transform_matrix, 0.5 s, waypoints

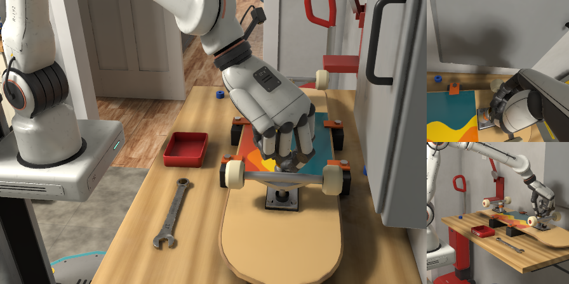R 640 -196 141, 4 18 -98, 82 -57 -7, 8, tips 22 53 176, 33 81 177, 9 84 178, -14 57 90, -30 56 81. Base. Camera 647 -902 573, -16 85 -50, 99 16 -4
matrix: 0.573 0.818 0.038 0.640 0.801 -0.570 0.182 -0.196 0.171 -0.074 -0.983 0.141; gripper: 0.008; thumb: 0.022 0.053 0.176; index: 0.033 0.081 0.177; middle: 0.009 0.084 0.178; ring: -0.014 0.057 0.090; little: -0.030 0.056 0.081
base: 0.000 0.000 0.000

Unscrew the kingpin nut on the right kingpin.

matrix: 0.181 0.982 0.056 0.640 0.960 -0.188 0.206 -0.197 0.213 0.016 -0.977 0.141; gripper: 0.000; thumb: 0.023 0.076 0.168; index: 0.031 0.070 0.174; middle: 0.008 0.071 0.172; ring: -0.014 0.058 0.083; little: -0.030 0.058 0.075
